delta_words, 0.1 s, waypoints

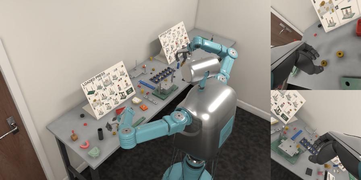R 353 1091 1650, 0 100 0, -75 0 66, 29, tips 15 25 124, 23 69 125, 7 69 125. L -148 1332 1155, 0 100 0, 98 0 -19, 35, tips 15 -22 125, 24 -72 126, 6 -72 126. Base. Camera 1388, 0 64 76, 100 0 0

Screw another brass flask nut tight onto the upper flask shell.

R left 1 down 1 tipaway 0 close 1t499501500i501499500m500500500 L left 3 down 25 away 2 tipaway 0 close 1t500500500i500500500m500500500 B500500500
